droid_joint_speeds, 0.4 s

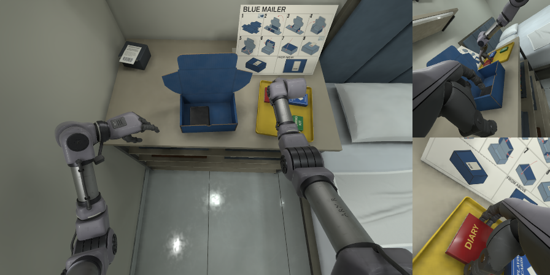R joints 42 11 39 -1 -45 15, 682 -419 818, 0 0 -100, 94 -33 0, 80, tips 14 1 124, 25 95 125, 5 96 125, -12 41 57, -27 39 53. L joints 15 15 113 66 -92 -45, 492 165 974, 11 -32 -94, -32 89 -34, 40, tips 15 -9 124, 24 -84 126, 5 -43 74, -11 -40 66, -27 -38 59. Torso joints 489. Base. Head -9 69. Camera 215 -8 1576, 36 -5 -93, -15 -99 0

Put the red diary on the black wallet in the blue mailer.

[-0.06, 0.01, 0.23, 0.02, -0.17, 0.00, 0.32, 0.002, 0.000, 0.000, 0.000, 0.000, 0.000, 0.000, 0.000, 0.000, 0.000, 0.000, 0.000, 0.000, 0.002, -0.004, 0.00, 0.00, 0.00, 0.00, 0.00, 0.00, 0.58, 0.000, 0.000, 0.000, 0.000, 0.000, 0.000, 0.000, 0.000, 0.000, 0.000, 0.000, 0.000, 0.000, 0.000, 0.000, 0.000, 0.000, 0.000, 0.000, 0.00, 0.00]
